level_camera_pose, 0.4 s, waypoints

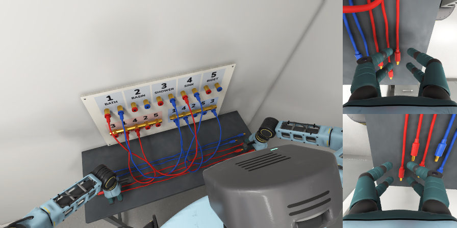R 415 926 432, 0 100 0, -38 0 92, 28, tips 19 -22 131, 19 22 131, -19 22 131, -19 -22 131. L -240 929 226, -1 100 0, 30 0 -95, 28, tips 19 22 131, 19 -22 131, -19 -23 131, -19 23 131. Base. Camera 970, 1 82 58, 100 -1 0
R604732358500600500462500592028t500500500i500500500m500500500r500500500 L440732306499600500530500405028t500500500i500500500m500500500r500500500 B500500500

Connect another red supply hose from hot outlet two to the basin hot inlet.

R603740357500600500462500592028t500499500r500499500 L443740308500600500530500405028
